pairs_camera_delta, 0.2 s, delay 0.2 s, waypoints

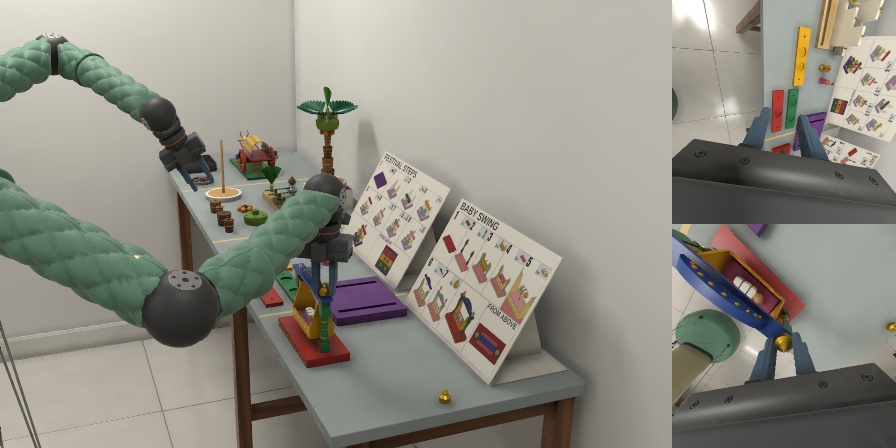R -24 137 1704, 0 94 33, 97 9 -25, 22. L -348 -109 2090, 45 78 44, 87 -49 -2, 38. Base. Camera 867, 0 -94 -33

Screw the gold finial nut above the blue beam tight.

R: position x=+0 y=+1 z=+0 rotation rx=+0.1 ry=+46.2 rz=+16.4 grip=-22 | L: position x=+0 y=+0 z=+0 | base forward=+0 left=+0 turn_left=+0.0
